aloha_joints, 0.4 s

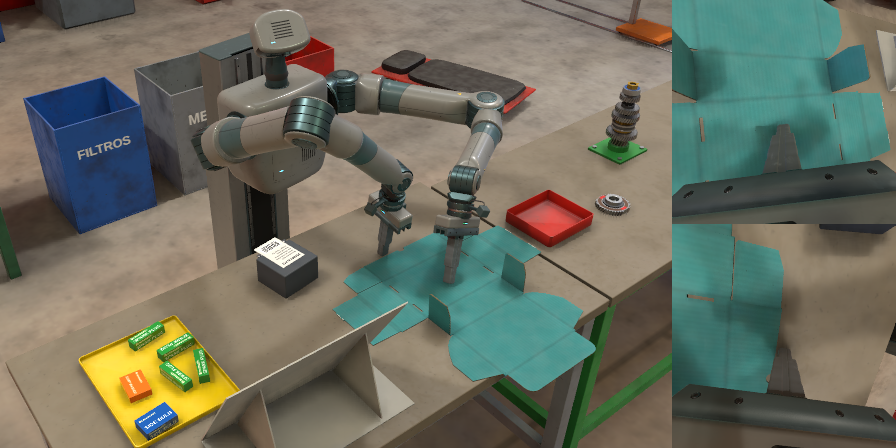R joints 122 4 -132 112 -55 46 -4, 456 9 13, -14 2 -99, -98 13 14, 0. L joints 90 32 -95 99 85 -58 64, 664 37 17, 21 -40 -89, -12 -92 38, 0. Torso joints 571. Base. Camera 1545 -1245 1266, -58 57 -57, 71 71 -1
[1.565, 0.551, -1.662, 1.736, 1.492, -1.016, 1.124, 0.00, 2.130, 0.068, -2.299, 1.960, -0.961, 0.799, -0.073, 0.00, 0.571, 0.000, 0.000, 0.000]

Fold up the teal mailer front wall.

[1.555, 0.545, -1.668, 1.729, 1.484, -1.010, 1.123, 0.00, 2.120, 0.092, -2.277, 1.919, -0.956, 0.851, -0.103, 0.00, 0.570, 0.000, 0.000, 0.000]
